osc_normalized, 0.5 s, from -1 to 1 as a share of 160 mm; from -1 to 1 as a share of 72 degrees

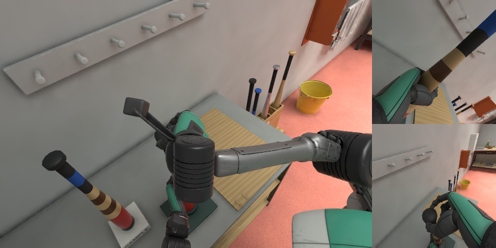R 535 63 487, 63 24 -74, 34 -94 -2, 21, tips 16 22 124, 24 73 126, 6 44 64, -9 41 57, -21 40 52. L 546 16 220, 20 -97 -11, -98 -20 -1, 0, tips 18 -52 118, 22 -61 122, 5 -42 108, -12 -88 122, -39 -108 100. Base. Camera 265 175 839, 57 -35 -75, -63 -77 -11

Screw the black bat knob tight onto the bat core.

[0.002, -0.002, -0.003, -0.007, -0.001, 0.000, 0.85, -0.004, -0.113, 0.056, 0.002, 0.092, 0.050, 0.000, 0.000, -0.006, -0.006, 0.005, -0.002, -0.003, 0.008, -0.008, 0.000, 0.000, 0.000, 0.000, 0.000, 0.000, 1.00, 0.000, 0.000, 0.000, 0.000, 0.000, 0.000, 0.000, 0.000, 0.000, 0.000, 0.000, 0.000, 0.000, 0.000, 0.000, 0.000, 0.000, 0.000]
